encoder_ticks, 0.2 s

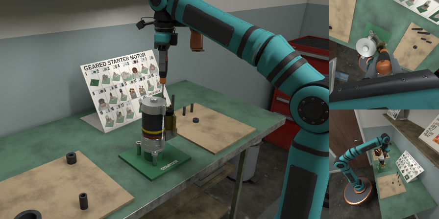R joints 6 -3 77 0 106 145, 593 -62 341, 0 -1 -100, 47 -88 1, 31. Base. Camera 8 739 654, 52 -73 -44, -80 -59 4
2122,2018,2925,2043,3249,3700,31,0,0,2048

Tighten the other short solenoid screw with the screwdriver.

2125,2019,2919,2049,3253,3773,22,0,0,2048
